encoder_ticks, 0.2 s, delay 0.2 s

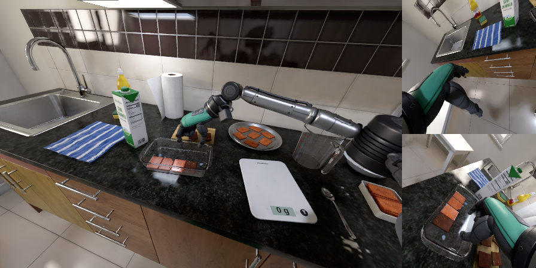R joints 98 56 -84 99 106 -58 -27, 539 -134 993, 7 4 -100, 40 91 6, 32, tips 15 14 124, 15 79 125, 7 44 74, -10 40 66, -21 39 60. L joints -36 74 89 123 92 -98 17, 350 426 1138, 0 0 -100, -100 0 0, 96, tips 15 12 123, 21 -106 124, 4 -106 125, -13 -107 122, -28 -104 102. Torso joints 225. Base. Head -19 25. Camera 153 -29 1295, 79 -29 -55, -32 -95 5
3168,2681,1097,3175,3253,1386,1741,32,15,14,124,15,79,125,7,44,74,-10,40,66,-21,39,60,1640,2895,3062,3446,3096,938,2246,96,15,12,123,21,-106,124,4,-106,125,-13,-107,122,-28,-104,102,225,0,0,2048,1837,2336

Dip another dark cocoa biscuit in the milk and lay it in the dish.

3144,2547,1115,2882,3294,1343,1432,32,15,14,124,15,80,125,7,44,74,-10,40,66,-21,39,59,1641,2895,3063,3445,3097,937,2246,96,15,12,123,21,-106,124,4,-106,125,-13,-107,122,-28,-104,102,224,0,0,2048,1837,2336
